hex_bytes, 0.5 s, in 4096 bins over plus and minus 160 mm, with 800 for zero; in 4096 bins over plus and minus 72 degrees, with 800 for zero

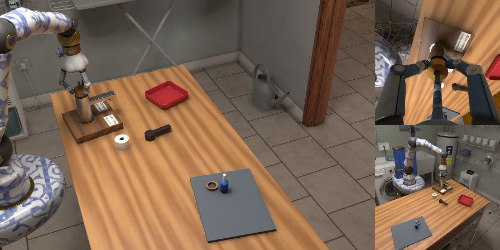R -410 845 1345, 0 100 -1, 96 0 28, 36, tips 0 -26 145, 22 13 146, -23 13 146. Base. Camera 1847, -2 60 80, 100 3 0

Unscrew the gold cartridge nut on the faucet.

7F48088067FD800182D94800800800800800800800800800800800800
